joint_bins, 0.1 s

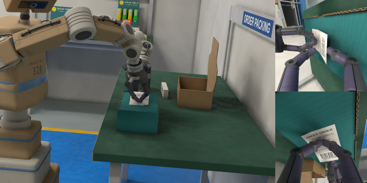R joints 123 4 -121 75 -43 30 18, 514 -27 882, 17 35 -92, -91 42 0, 0, tips 0 -4 145, 0 7 146. L joints 108 27 -114 75 -21 44 77, 513 50 902, -1 -81 -58, 0 58 -81, 21, tips 0 20 147, 0 -18 146. Torso joints 354. Base. Camera 534 -1648 1347, -2 97 -26, 100 4 8

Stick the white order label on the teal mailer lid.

128 128 128 128 128 128 128 1 128 128 128 128 128 128 128 128 128 128 128 128 128 42 128 128 128 128 128 128 128 128 128 128
